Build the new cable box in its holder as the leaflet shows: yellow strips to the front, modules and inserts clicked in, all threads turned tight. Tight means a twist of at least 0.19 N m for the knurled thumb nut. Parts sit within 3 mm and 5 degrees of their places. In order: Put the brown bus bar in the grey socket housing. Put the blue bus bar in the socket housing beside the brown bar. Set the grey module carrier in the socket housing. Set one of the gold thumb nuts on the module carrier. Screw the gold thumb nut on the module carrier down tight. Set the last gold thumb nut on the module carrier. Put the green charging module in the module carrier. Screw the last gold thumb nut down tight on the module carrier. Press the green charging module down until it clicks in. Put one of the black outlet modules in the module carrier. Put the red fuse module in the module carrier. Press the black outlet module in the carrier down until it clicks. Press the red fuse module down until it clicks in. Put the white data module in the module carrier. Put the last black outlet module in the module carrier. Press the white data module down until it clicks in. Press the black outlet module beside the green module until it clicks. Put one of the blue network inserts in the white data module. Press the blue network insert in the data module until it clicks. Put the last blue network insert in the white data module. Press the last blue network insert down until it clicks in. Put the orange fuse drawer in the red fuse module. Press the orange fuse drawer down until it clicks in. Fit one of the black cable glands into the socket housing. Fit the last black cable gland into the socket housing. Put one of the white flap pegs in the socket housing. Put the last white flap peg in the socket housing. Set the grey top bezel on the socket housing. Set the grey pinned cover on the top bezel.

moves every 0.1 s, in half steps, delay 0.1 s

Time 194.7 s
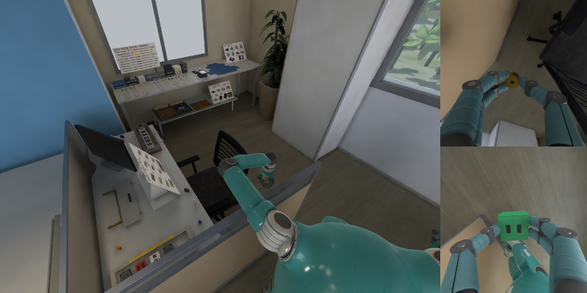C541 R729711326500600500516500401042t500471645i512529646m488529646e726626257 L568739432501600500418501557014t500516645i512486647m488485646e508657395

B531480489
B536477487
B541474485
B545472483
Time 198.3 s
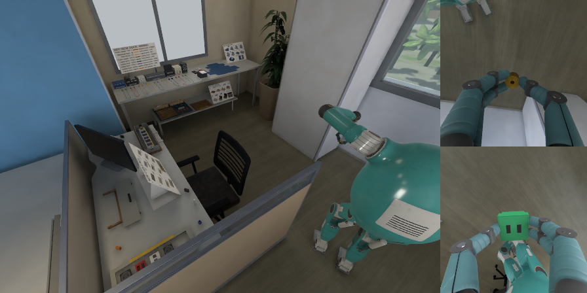C541 R865712390500600500490500401042t500471645i512529646m488529646e844626324 L736739535500600500436500576014t500516645i512486647m488485646e668657514

B537517534
B541519536
B544521539
B546522542
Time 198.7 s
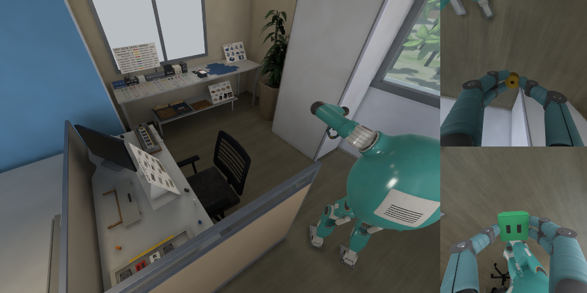C541 R867712422500600500500500400042t500471645i512529646m488529646e853626354 L724739552500600500428500569014t500516645i512486647m488485646e658657525

B549523545
B551525546
B554526549
B556527551
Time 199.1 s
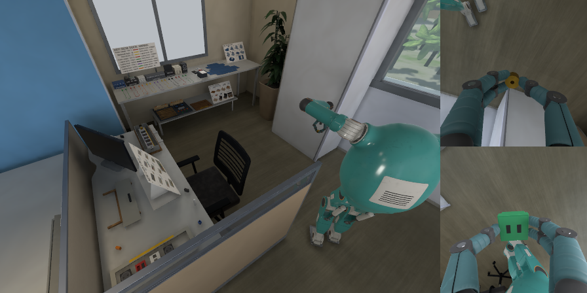C541 R864712464500600500514500401042t500471645i512529646m488529646e859626395 L704739574500600500419500559014t500516645i512486647m488485646e643656537

B558528553
Lt500487495i500512495 B559529554
B562531557
B563531557
